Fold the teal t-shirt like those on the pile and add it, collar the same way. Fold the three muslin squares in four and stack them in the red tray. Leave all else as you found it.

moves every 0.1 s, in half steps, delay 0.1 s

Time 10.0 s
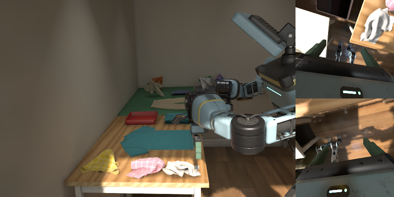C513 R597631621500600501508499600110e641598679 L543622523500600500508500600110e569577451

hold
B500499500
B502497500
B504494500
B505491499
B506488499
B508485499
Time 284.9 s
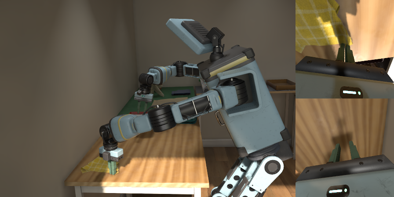C513 R483624683481598496403482514028e551563736 L447662566498600502585503447005e508584522

L497508501
L499508502500500500507
hold
hold
L500508500500500500495
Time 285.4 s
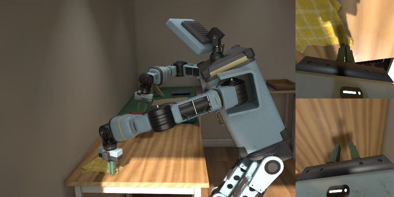C513 R483624683481598496403482514028e551563736 L447662567498600502585503447004e508584523

hold
hold
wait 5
L501502498
L501494498498500499510
L500486500498496499508
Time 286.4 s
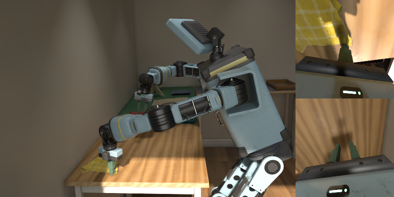C513 R483624683481598496403482514028e551563736 L447662566498600502585503447004e508584523

L502478501500492500507
L504476502500486500500
L504476502498478499505
L505480504497476496500
L506484505499474497504
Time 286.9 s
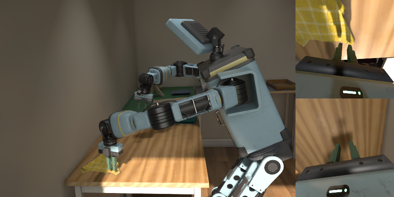C513 R483624683481598496403482514028e551563736 L447656567499600501592501461017e508580522

L508490506498474499500
L507496503498474499504e497490501
L506498505501474498500
L508498506501474498504
L508498506500474500500
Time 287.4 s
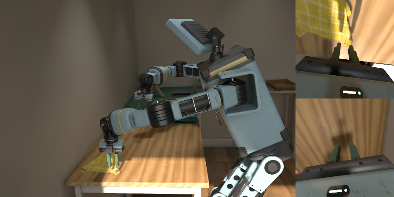C513 R483624683481598496403482514028e551563736 L449654569500600500599500485029e508579521

L508500506498474499503
L510500507499474497500
L509500509501476498503
L508500506500476500500
L508500506500478500500
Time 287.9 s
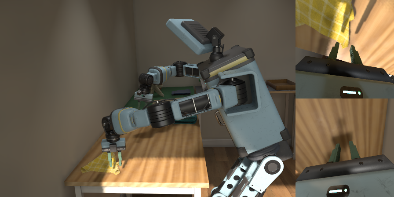C513 R483624683481598496403482514028e551563736 L452654570500600500600500509035e508579521

L506500505501484498500
L503500504501490498500
hold
L502500501
hold
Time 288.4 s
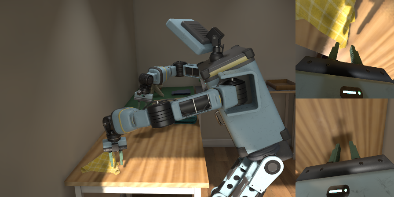C513 R483624683481598496403482514028e551563736 L453654571501600500599499517035e508579521

hold
L501508498
L502516496500500500497
L504522495
L504524495
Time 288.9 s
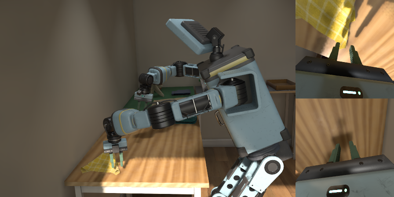C513 R483624683481598496403482514028e551563736 L453657571501600500599499517032e508581520

L503524495
L501524498
L500520500
L500514500e499500506
L500508500
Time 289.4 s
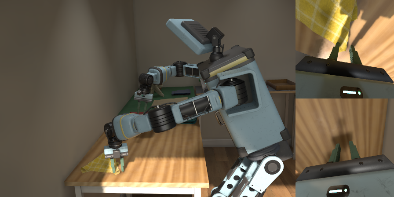C513 R483624683481598496403482514028e551563736 L454662570501600500599499517032e508583521

hold
hold
L500506500
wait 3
L498506499500500500494
hold
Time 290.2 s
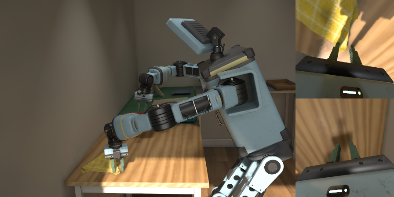C513 R483624683481598496403482514028e551562736 L453662570501600500599499517029e508583521

L498506499499500497495
hold
L498506499500500500495
L496506498500500500500
L498506499501500498495
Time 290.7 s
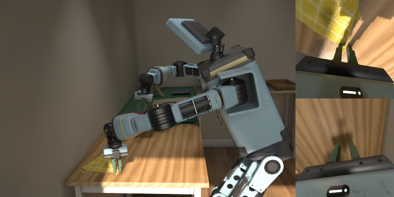C513 R483624683481598496403482514028e551562736 L453662570500600500599500517015e508583522

L498506499
L498506499498500499496
L496506498
hold
L498506499
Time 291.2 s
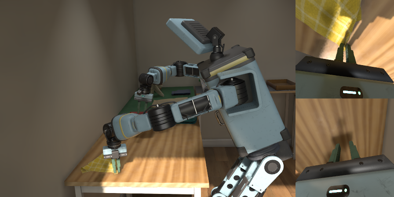C513 R483624683481598496403482514028e551562736 L452662570501600500599499517009e508583523

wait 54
L500504500
hold
L498502499
L498500499
L500498500
hold
L500496500
L500492500
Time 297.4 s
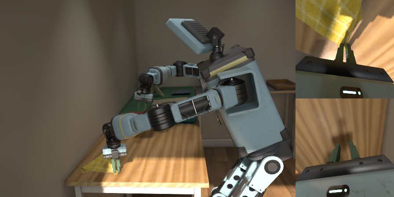C513 R483624683481598496403482514028e551562736 L452662570501600500599499517009e508583523

L500484500
L502478501
L501472503
L501470503
L502474501
